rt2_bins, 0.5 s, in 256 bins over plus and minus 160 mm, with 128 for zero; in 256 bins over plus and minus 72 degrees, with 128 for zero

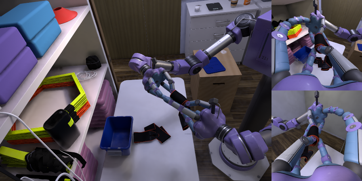R 715 -126 535, 0 98 -18, 75 -12 -65, 1, tips 0 -10 181, 115 0 177, 3 10 184, -115 0 177. L 714 -50 534, 0 -98 -19, -76 -12 64, 0, tips 0 11 182, 116 0 177, 3 -10 184, -116 0 177. Camera 1078 303 1140, -30 -66 -69, -83 54 -15

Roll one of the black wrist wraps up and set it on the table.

0 117 128 123 126 207 113 255 128 128 128 128 128 128 128 128 128 128 128 128 119 128 123 131 207 142 255 128 128 128 128 128 128 128 128 128 128 128 128
